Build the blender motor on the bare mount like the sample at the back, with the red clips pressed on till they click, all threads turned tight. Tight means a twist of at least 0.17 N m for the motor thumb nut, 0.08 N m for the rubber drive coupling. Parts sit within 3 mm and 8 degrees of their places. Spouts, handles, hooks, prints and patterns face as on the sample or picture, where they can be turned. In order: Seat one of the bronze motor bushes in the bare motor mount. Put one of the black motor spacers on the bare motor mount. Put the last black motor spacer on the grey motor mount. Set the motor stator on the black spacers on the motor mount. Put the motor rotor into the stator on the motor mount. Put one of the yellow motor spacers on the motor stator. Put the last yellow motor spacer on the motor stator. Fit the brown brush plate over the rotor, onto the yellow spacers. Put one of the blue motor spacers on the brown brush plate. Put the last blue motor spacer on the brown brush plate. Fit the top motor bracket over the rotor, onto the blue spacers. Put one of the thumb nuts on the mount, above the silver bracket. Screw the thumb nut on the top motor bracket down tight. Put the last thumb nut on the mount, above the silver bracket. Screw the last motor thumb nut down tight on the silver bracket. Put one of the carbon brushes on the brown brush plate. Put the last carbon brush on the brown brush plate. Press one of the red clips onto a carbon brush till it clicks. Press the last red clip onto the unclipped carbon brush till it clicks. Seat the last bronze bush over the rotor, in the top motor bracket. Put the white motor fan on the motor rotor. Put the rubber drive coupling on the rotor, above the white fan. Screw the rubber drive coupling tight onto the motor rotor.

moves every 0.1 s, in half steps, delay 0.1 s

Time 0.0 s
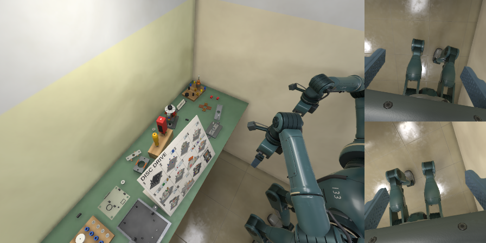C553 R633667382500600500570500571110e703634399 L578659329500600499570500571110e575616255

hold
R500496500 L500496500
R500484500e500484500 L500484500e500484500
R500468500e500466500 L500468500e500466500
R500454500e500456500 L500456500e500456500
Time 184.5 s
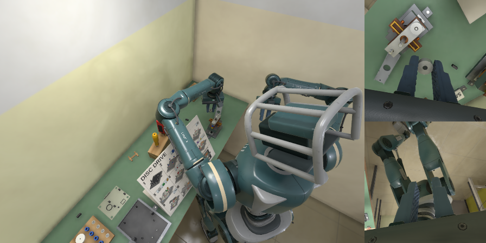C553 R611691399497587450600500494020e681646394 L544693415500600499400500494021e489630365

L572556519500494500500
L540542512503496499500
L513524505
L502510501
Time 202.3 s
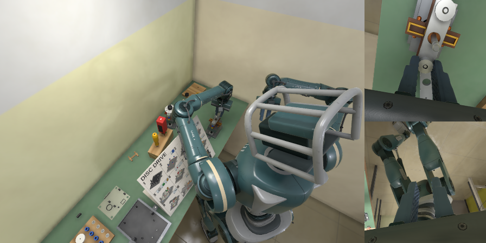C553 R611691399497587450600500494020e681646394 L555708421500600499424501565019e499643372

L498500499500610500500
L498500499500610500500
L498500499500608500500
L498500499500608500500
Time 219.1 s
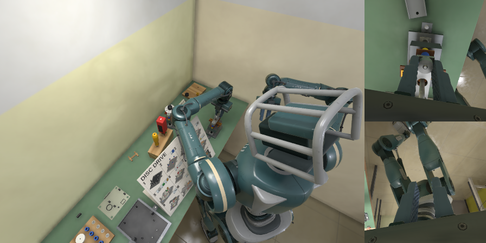C553 R611691399497587450600500494020e681646394 L555708421500600499576500435020e498649372

L500500500500502500510
L500500500500502500508
hold
hold
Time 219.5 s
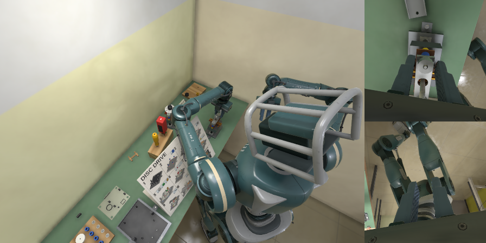C553 R611691399497587450600500494020e681646394 L555708421500600499576500435028e498648372

L500498500
L500488500
L498472499
L491450492500494500500
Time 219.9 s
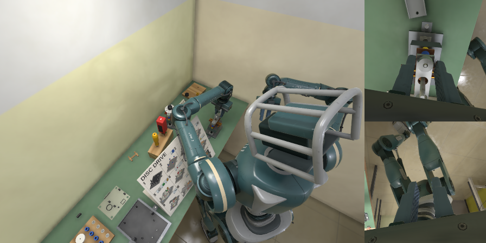C553 R611691399497587450600500494020e681646394 L555706421500600499575500434028e497647372

L480430483501486498500
L458418468501474498500
L440414456501462498500e432446458
L428412448501454498500e427450450
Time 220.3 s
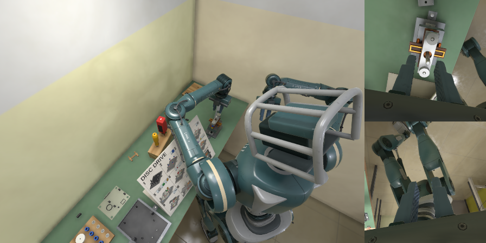C553 R611691399497587450600500494020e681646394 L546689415501600501586500450028e487638367

L426412445501452498500e426454440
L424414444502452497500
L422414443502450497500
L421422442501450498500
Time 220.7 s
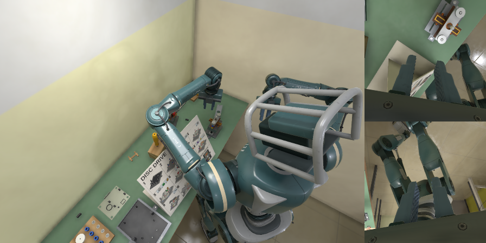C553 R611691399497587450600500494020e681646394 L529670403502600504599498484028e472629353

L419432441501450498500
L415462436501450498500
L408492432501450498500e436506407
L403516429501452498500e437520398
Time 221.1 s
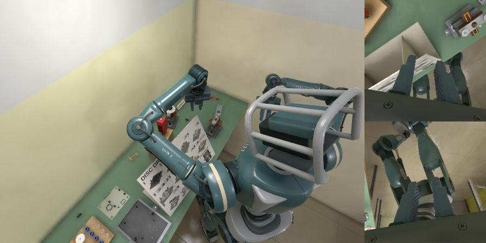C553 R611691399497587450600500494020e681646394 L511661389502600506598497521028e458627335

L399526427502452501500e443532392
L398532426502450501500e452540388
L399532427503450499500
L399534427502452501500
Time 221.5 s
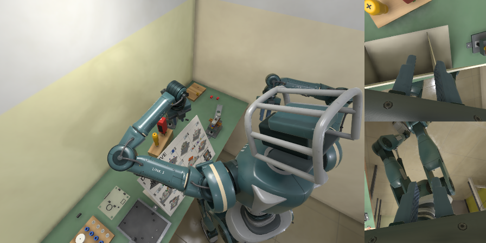C553 R611691399497587450600500494020e681646394 L489667373499600509583496555028e447635310

L399534427502452501500
L399532427502452501500
L399532427501452503500
L399534427501452503500
